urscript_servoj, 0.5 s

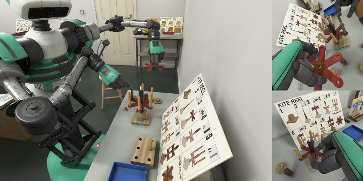R joints 73 22 -77 131 -163 109 -41, 433 52 207, 41 51 -76, 77 -63 -1, 14, tips 15 26 125, 15 67 126, 6 43 74, -10 40 66, -21 39 60. L joints 119 69 -106 100 120 -62 -38, 512 245 233, -1 0 -100, -46 89 0, 55, tips 15 -11 125, 23 -81 126, 7 -82 126, -10 -43 56, -22 -41 51. Torso joints 220. Base. Camera 722 -513 549, -33 79 -52, 93 37 -3
servoj([1.2718, 0.3896, -1.3494, 2.2813, -2.8370, 1.8993, -0.7229]) # right
rq_move(218) # right
set_thumb([0.015, 0.026, 0.125]) # right
set_index([0.015, 0.067, 0.126]) # right
set_middle([0.006, 0.043, 0.074]) # right
set_ring([-0.010, 0.040, 0.066]) # right
set_little([-0.021, 0.039, 0.060]) # right
servoj([2.0856, 1.2004, -1.8579, 1.7395, 2.0920, -1.0743, -0.6607]) # left
rq_move(108) # left
set_thumb([0.015, -0.011, 0.125]) # left
set_index([0.023, -0.081, 0.126]) # left
set_middle([0.007, -0.082, 0.126]) # left
set_ring([-0.010, -0.043, 0.056]) # left
set_little([-0.022, -0.041, 0.051]) # left
set_torso([0.220])
set_base([0.000, 0.000, 0.0000])

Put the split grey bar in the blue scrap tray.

servoj([1.3485, 0.3857, -1.4656, 2.2146, -2.8177, 1.8219, -0.6391]) # right
rq_move(225) # right
set_thumb([0.015, 0.028, 0.125]) # right
set_index([0.015, 0.066, 0.126]) # right
set_ring([-0.010, 0.040, 0.067]) # right
set_little([-0.021, 0.040, 0.059]) # right
rq_move(149) # left
set_thumb([0.016, -0.027, 0.123]) # left
set_index([0.024, -0.073, 0.125]) # left
set_middle([0.005, -0.073, 0.124]) # left
set_ring([-0.010, -0.044, 0.055]) # left
set_little([-0.021, -0.041, 0.052]) # left
set_base([0.000, 0.000, -0.0004])
